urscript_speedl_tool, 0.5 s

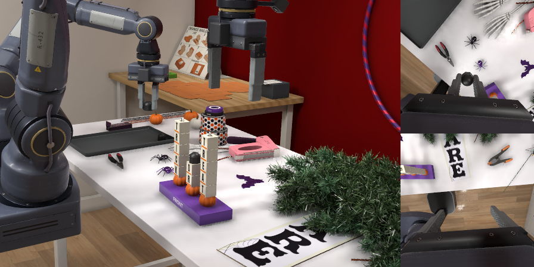R 64 188 958, 0 100 0, 54 0 -84, 110. L -144 371 1597, -1 100 0, 97 1 -25, 27. Base. Camera 571, 1 27 96, 100 -3 0

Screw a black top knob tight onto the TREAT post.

speedl(in_tool([0.000, 0.000, 0.000, 0.00, 0.00, 0.00]), a=5) # right
rq_move(0) # right
speedl(in_tool([-0.173, 0.144, -0.073, 0.00, 0.00, -0.47]), a=5) # left
rq_move(203) # left
set_base([0.000, 0.000, 0.000])
